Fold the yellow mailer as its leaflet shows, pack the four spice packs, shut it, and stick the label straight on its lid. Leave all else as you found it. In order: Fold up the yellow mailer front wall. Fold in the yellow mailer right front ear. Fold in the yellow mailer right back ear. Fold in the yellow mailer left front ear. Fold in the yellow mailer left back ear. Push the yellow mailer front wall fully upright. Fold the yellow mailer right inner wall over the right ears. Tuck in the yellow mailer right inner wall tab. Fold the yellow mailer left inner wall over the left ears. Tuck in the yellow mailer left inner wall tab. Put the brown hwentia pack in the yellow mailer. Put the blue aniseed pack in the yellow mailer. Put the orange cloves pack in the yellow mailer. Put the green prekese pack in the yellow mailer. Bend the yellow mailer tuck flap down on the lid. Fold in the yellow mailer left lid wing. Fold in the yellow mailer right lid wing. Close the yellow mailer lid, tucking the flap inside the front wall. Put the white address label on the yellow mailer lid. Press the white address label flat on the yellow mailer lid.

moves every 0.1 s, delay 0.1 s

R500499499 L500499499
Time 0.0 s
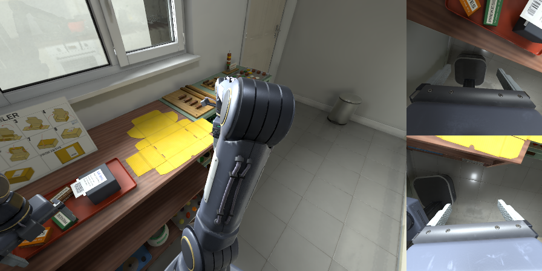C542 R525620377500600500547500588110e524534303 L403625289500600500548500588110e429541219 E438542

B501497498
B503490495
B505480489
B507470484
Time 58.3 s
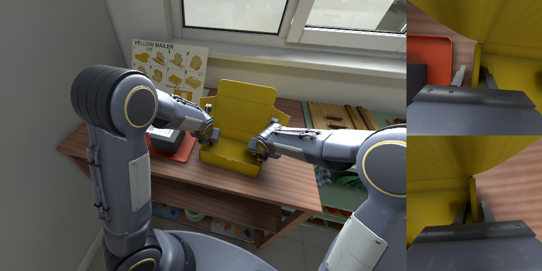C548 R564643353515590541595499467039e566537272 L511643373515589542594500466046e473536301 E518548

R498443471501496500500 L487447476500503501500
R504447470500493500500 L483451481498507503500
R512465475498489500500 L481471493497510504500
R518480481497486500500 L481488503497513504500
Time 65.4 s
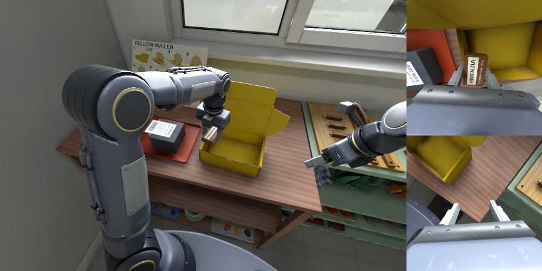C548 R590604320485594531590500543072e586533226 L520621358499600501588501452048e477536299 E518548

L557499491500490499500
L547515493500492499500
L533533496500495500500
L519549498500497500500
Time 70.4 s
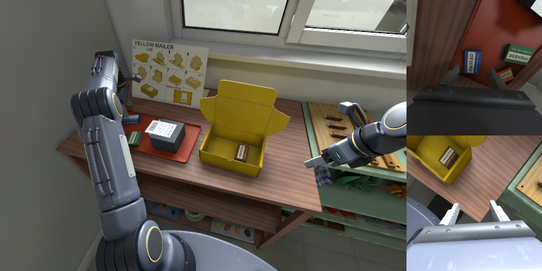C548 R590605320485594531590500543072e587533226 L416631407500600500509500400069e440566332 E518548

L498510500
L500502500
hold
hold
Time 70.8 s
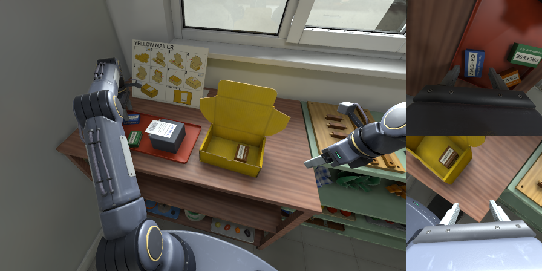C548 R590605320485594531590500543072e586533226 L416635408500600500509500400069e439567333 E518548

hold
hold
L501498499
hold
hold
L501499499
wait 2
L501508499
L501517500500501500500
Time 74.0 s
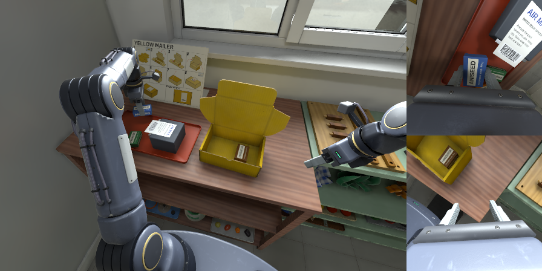C548 R590604320485594531590500543072e586533226 L444621395500600499523499403048e451547319 E518548

L555494471500475499500e516478475
L554494469501473499500e514480474
L553495468502471499500
L552499467502471498500
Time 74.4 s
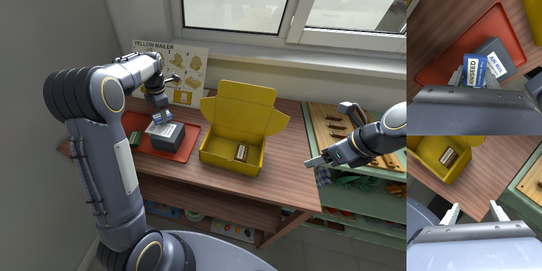C548 R590605320485594531590500543072e586533226 L467620382500600501558501419048e457539307 E518548

L553502467502471498500
L552503470501475499500
L556502473500478499500
L558500478499482499500
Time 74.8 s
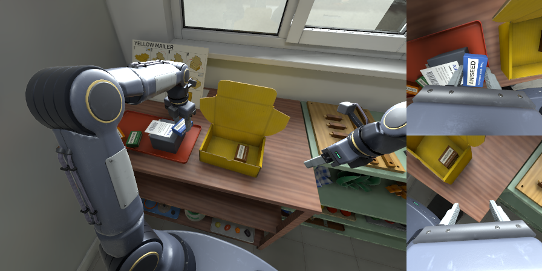C548 R590605320485594531590500543072e586533226 L491621369501600504584501446048e462535299 E518548

L558498483499486499500
L561496485499489500500
L558499487498491501500
L549515490498493501500e537509507
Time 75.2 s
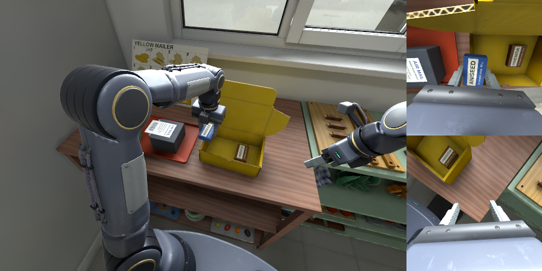C548 R590605320485594531590500543072e586533226 L513620363500600503592501460048e471535299 E518548

L537533493498495500500e535512510
L519548497
L504553499
L498541499
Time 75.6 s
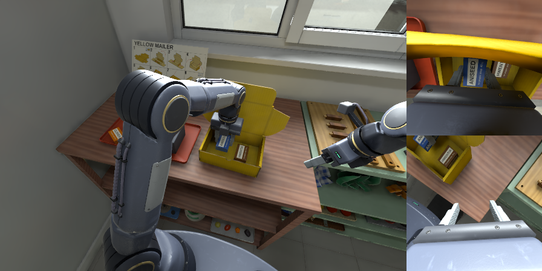C548 R589605320485594531590500543072e586533226 L526639361499600500594501466048e487541305 E518548

L499521499
L499506500
hold
hold
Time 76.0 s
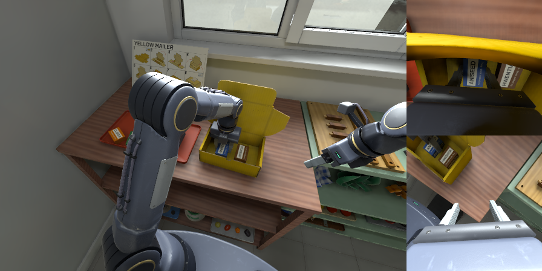C548 R589605320485594531590500543072e586533226 L526644361500600500594500466048e488543307 E518548

L499499500
hold
hold
hold
L499500499500500500515
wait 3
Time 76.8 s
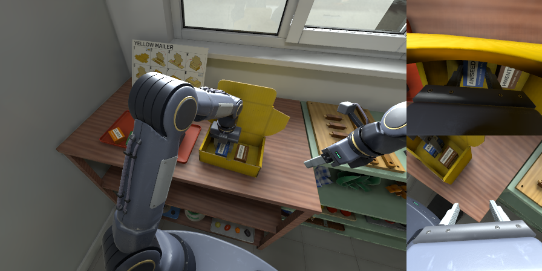C548 R589605320485594531590500543072e586533226 L526644361500600500594500466063e488543307 E518548

hold
L499498499
L499496499
L499477499
L499452500
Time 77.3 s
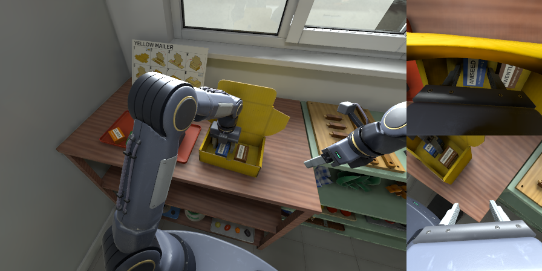C548 R589605320485594531590500543072e586533226 L526643361499600500594500466063e487542306 E518548

L489442501501497500500
L474451503500492500500
L457470506500487500500
L443487509500483500500
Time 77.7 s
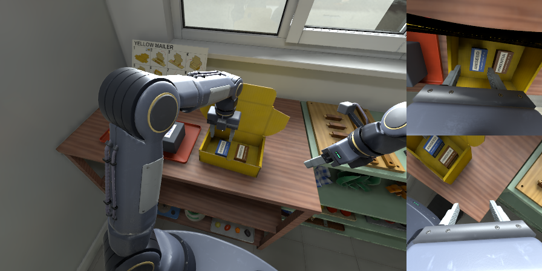C548 R589605320485594531590500543072e586533226 L522623361500600501596500471063e479537301 E518548

L437498509500481500500
L436500509500481500500
L435500509500480500500
L437499509500481500500
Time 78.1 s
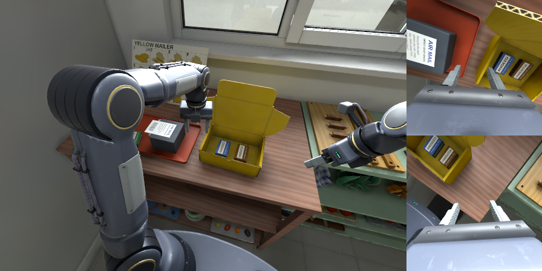C548 R590605320485594531590500543072e586533226 L496620366500600501600500498063e467534298 E518548

L435499510500481500500
L436499509500481500500
L436499510500480501500e491502504
L438499509500481501500
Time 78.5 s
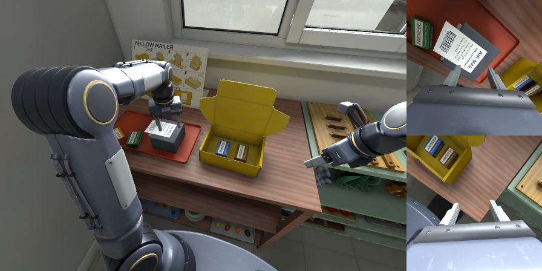C548 R590605320485594531590500543072e586533226 L465620371500600500595500530063e457534298 E518548

L437499509500481500500
L436499509500481500500
L435499510500484501500
L437499509500488501500
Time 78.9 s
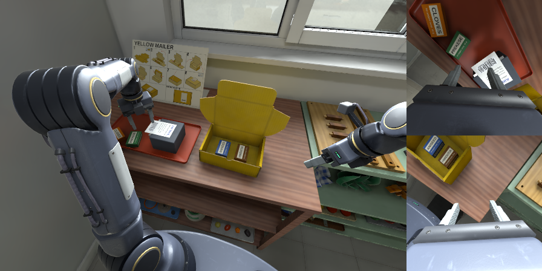C548 R590605320485594531590500543072e586533226 L438620376500600500583500555063e454537304 E518548

L437502509501493500500
L439507509
L456523506
L475540503
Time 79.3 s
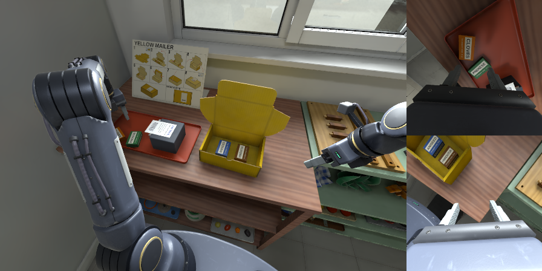C548 R590605320485594531590500543072e586533226 L412622380500600500578500563063e447545314 E518548

L490536501
L496517500
L499505499
hold
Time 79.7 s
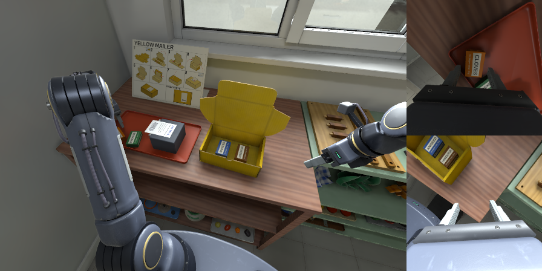C548 R590605320485594531590500543072e586533226 L407634381500600500578500562063e446548318 E518548

hold
hold
L501508500
L501517500500501500500
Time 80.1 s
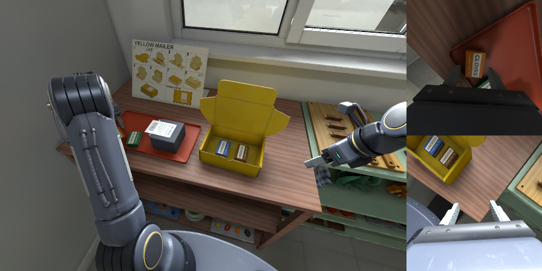C548 R590605320485594531590500543072e586533226 L407635381500600501578500562063e446548318 E518548

L501521499
L500518499
L500511499
L500503499
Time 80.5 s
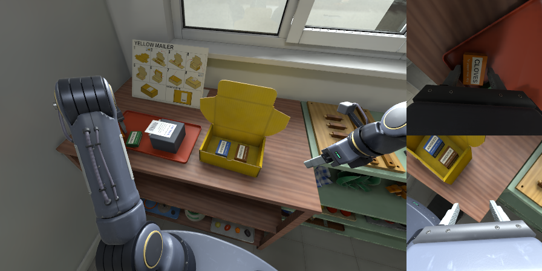C548 R590605320485594531590500543072e586533226 L407643381500600500579500562063e446551321 E518548

hold
hold
L500499499500500500482
hold
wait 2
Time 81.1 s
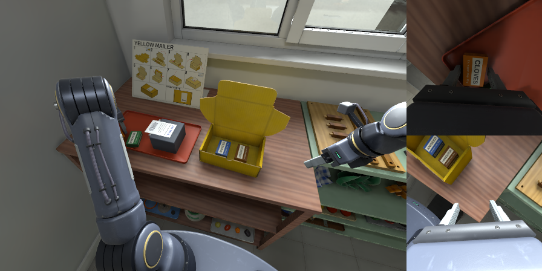C548 R590605320485594531590500543072e586533226 L407644381500600500579500562063e446551321 E518548

hold
hold
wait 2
L500472499
L502447499e506485484
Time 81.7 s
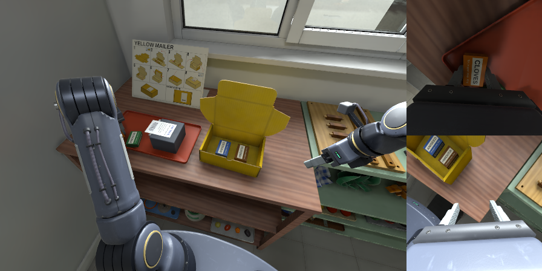C548 R590605320485594531590500543072e586533226 L407643381500600500579500562048e446550320 E518548

L512439496
L525447495
L541464492
L554486489
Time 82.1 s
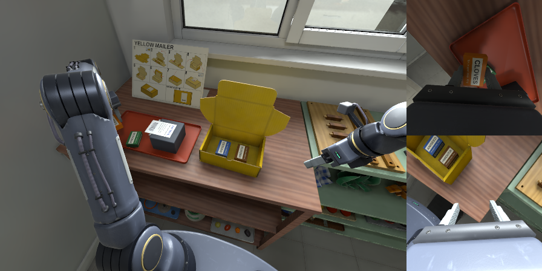C548 R590605320485594531590500543072e586533226 L414619380500600501579500562048e450541310 E518548

L562496488500504500500
L562499487500509500500
L561499487500513500500
L561499488500515500500
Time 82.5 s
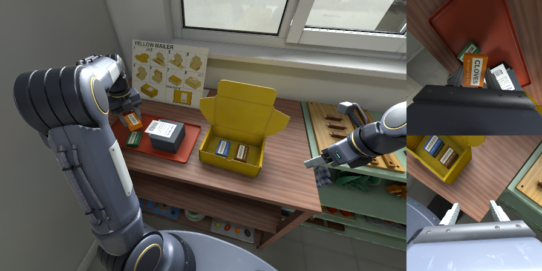C548 R590605320485594531590500543072e586533226 L440617374500600501584500554048e454535299 E518548

L562500488499515500500
L562500488499515500500
L561500488500516500500
L561499487500516499500e517498497
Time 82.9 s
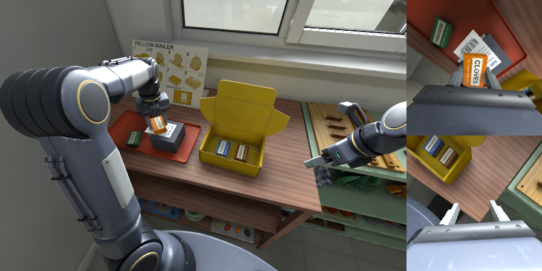C548 R590605320485594531590500543072e586533226 L467618369499600500594501534048e458533295 E518548

L561499488500515499500
L562500488500515500500
L562500488500516500500
L563499487500516499500
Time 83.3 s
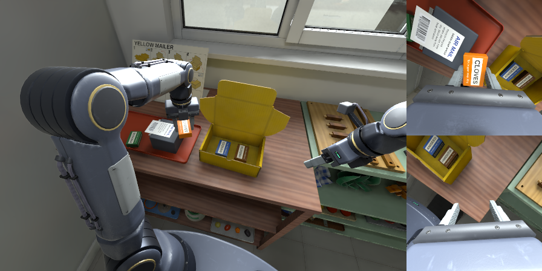C548 R590605320485594531590500543072e586533226 L490618365499600501599501514048e465533295 E518548

L561499488500516499500
L562500488500516500500
L561500488500515500500
L561501488500515499500
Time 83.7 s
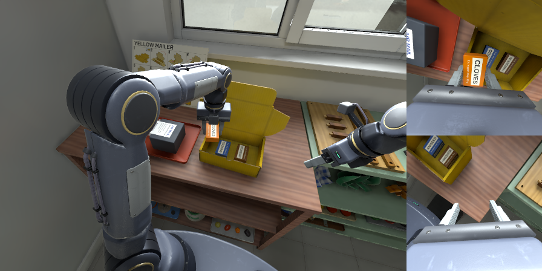C548 R590605320485594531590500543072e586533226 L517618360499600501599501490048e476535297 E518548

L557509489500515499500
L551520490500514500500
L532538493500508500500
L511550497500503499500e521513509
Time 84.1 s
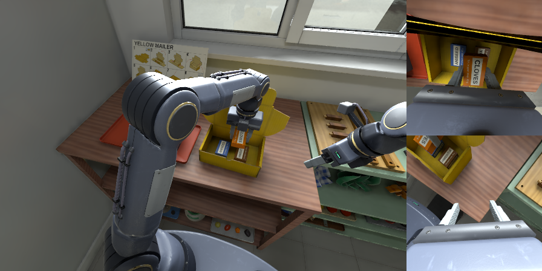C548 R589605320485594531590500543072e586533226 L542622355499600500595501468048e491540301 E518548

L500541499
L498520500
L498506500
hold
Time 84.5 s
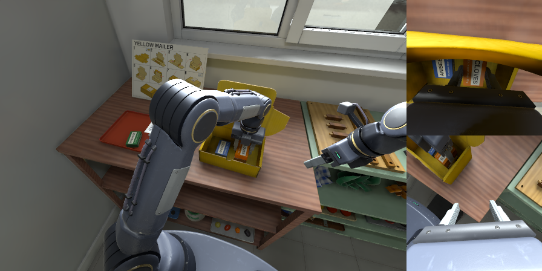C548 R589605320485594531590500543072e586533226 L545638354500600500594501466048e497544303 E518548

hold
L499501500500500500521
hold
hold
hold
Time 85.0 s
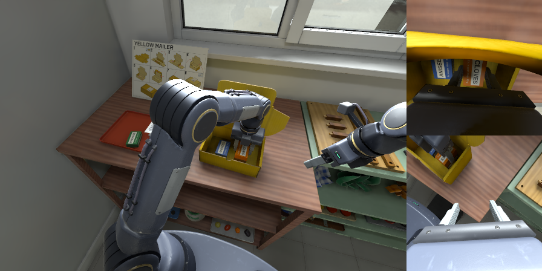C548 R589605320485594531590500543072e586533226 L545639354500600500594500466056e497544304 E518548

hold
L498498499
hold
L499497500
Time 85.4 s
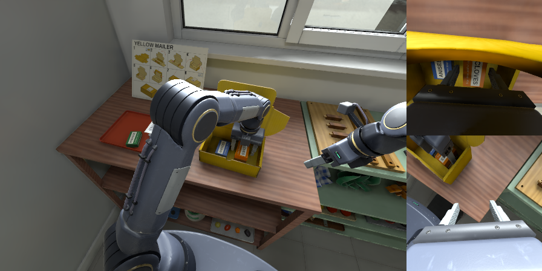C548 R589605320485594531590500543072e586533226 L545639354500600500594500466069e497544304 E518548

L499493500
L499472500
L495452500500499500500
L477455502500497500500
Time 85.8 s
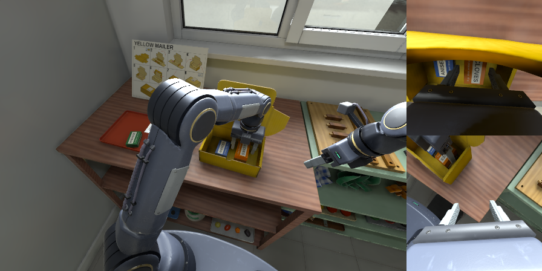C548 R589605320485594531590500543072e586533226 L545631354500600500594500466069e493542301 E518548

L457471506500496500500
L444487509500495500500
L441495509500494500500
L439499510500494500500
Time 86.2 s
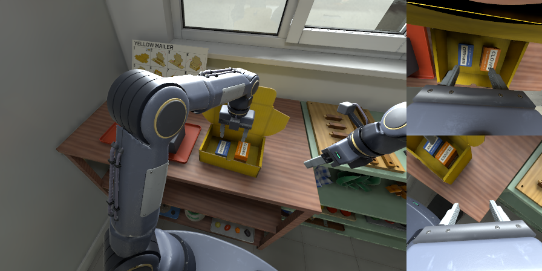C548 R589605320485594531590500543072e586533226 L530620357500600500596500471069e483537299 E518548

L438499510500494500500
L438499510500494501500
L440499509500494501500
L440500509500494500500
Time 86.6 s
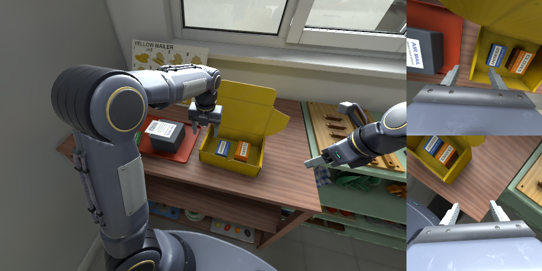C548 R590605320485594531590500543072e586533226 L501620362500600500598500481069e465533297 E518548

L439500509500494500500
L438499510500493500500
L439499510500493501500
L440499510500494501500
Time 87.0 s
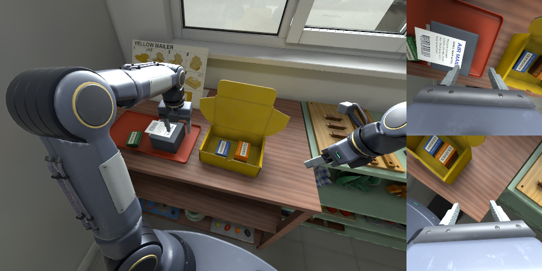C548 R590605320485594531590500543072e586533226 L475620367500600500600500490069e456534296 E518548

L441499509500495500500e491503503
L439499510501495500500
L440499510
L440503509500499501500
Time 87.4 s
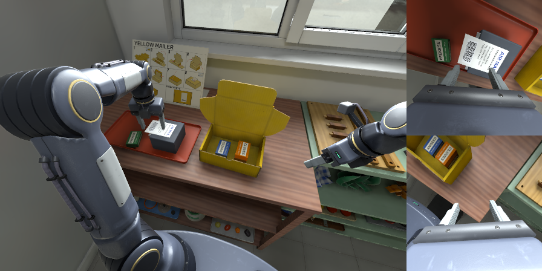C548 R590605320485594531590500543072e586533226 L452620371500600500600500497069e453534297 E518548

L444511508
L463527506
L480539503
L493532501
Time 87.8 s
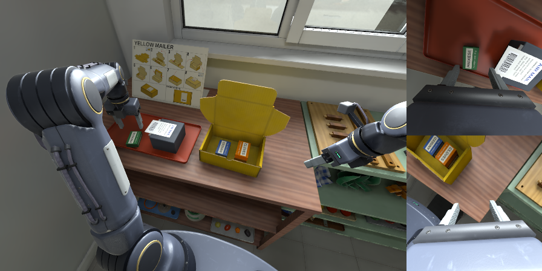C548 R590605320485594531590500543072e586533226 L430628375500600500600500498069e450539307 E518548

L498515499
L500503499
hold
hold
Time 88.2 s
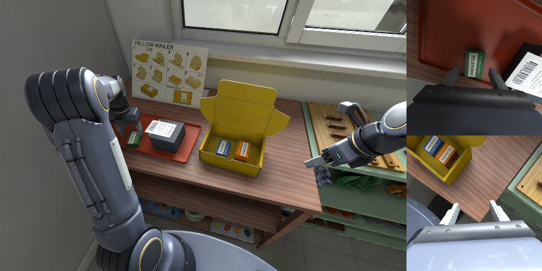C548 R590605320485594531590500543072e586533226 L428634375499600500600501498069e450540308 E518548

L500509499
L500518499
L500521499
L500518499
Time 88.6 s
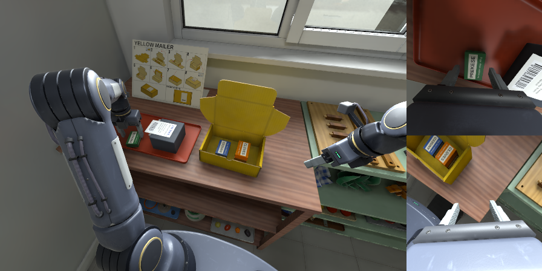C548 R590605320485594531590500543072e586533226 L428638375499600500600501498069e450541310 E518548

L500511499
hold
hold
L500499499500501500500
hold
